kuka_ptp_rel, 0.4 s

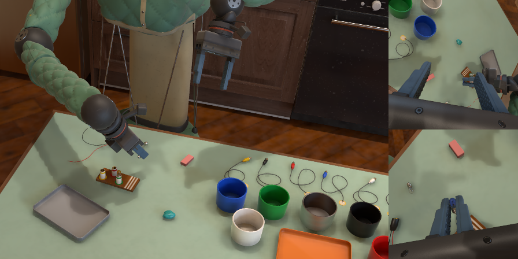R joints 70 -8 -62 57 -91 97 -85, 797 336 72, -43 37 -83, 58 82 7, 10. L joints -12 113 15 125 77 -55 -85, 694 479 284, 61 7 -79, 56 -74 36, 70. Torso joints 582. Camera 1892 827 1120, -74 -24 -62, -36 93 7

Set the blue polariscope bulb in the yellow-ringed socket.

R: PTP_REL {A1 -1.18, A2 0.86, A3 7.11, A4 -5.44, A5 8.75, A6 2.08, A7 -1.51}
R: GRIP(7.2)
L: PTP_REL {A1 0.07, A2 -0.06, A3 -0.04, A4 0.02, A5 -0.01, A6 -0.03, A7 -0.03}
